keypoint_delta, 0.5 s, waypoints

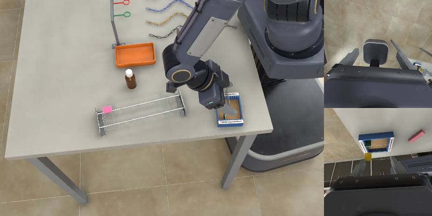R 147 786 441, 61 79 3, -4 0 100, 74. L 576 601 292, 0 100 0, -96 0 -26, 110. Camera 867, -4 88 47, 100 4 0

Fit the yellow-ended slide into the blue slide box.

R496522502520481502522482493 L500500500
